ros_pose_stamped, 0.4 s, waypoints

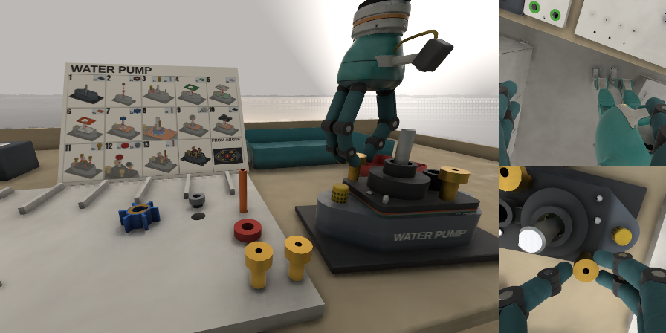R 376 -327 110, -1 0 -100, 14 99 0, 21, tips 0 -19 145, 12 19 146, -12 20 146. L 344 275 398, 0 0 -100, 0 -100 0, 126, tips 0 75 145, 12 -74 147, -12 -74 147. Base. Head -29 18. Camera 190 -45 188, 83 -45 -31, -48 -88 0
right_pose: {position: {x: 0.3762, y: -0.3267, z: 0.1101}, orientation: {x: -0.068, y: -0.998, z: 0.001, w: 0.004}}
right_gripper: {position: 0.0212}
right_thumb: {thumb_x: 0.0000, thumb_y: -0.0188, thumb_z: 0.1446}
right_index: {index_x: 0.0115, index_y: 0.0189, index_z: 0.1461}
right_middle: {middle_x: -0.0115, middle_y: 0.0201, middle_z: 0.1463}
left_pose: {position: {x: 0.3437, y: 0.2754, z: 0.3977}, orientation: {x: 1.000, y: 0.001, z: 0.000, w: 0.000}}
left_gripper: {position: 0.1261}
left_thumb: {thumb_x: 0.0000, thumb_y: 0.0751, thumb_z: 0.1454}
left_index: {index_x: 0.0115, index_y: -0.0741, index_z: 0.1465}
left_middle: {middle_x: -0.0115, middle_y: -0.0741, middle_z: 0.1465}
base: {forward: 0.0000, left: 0.0000, turn_left: 0.000}
head: {pan: -0.499, tilt: 0.319}

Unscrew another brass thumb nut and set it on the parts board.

right_pose: {position: {x: 0.3748, y: -0.3263, z: 0.1101}, orientation: {x: -0.324, y: -0.946, z: 0.003, w: 0.006}}
right_gripper: {position: 0.0205}
right_thumb: {thumb_x: 0.0000, thumb_y: -0.0187, thumb_z: 0.1446}
right_index: {index_x: 0.0115, index_y: 0.0194, index_z: 0.1460}
right_middle: {middle_x: -0.0115, middle_y: 0.0196, middle_z: 0.1461}
base: {forward: 0.0001, left: 0.0000, turn_left: 0.000}
head: {pan: -0.496, tilt: 0.317}
